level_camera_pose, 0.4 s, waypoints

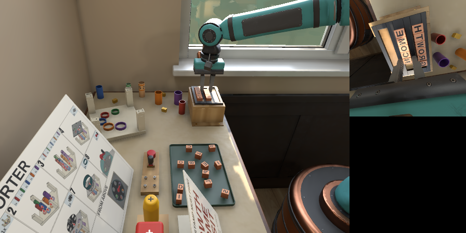R 140 469 897, 0 100 1, -100 0 -5, 24. Camera 572, 2 56 83, 100 -3 0
R535617474500600501400500495024

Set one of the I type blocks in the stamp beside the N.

R535610469501600502401501483024
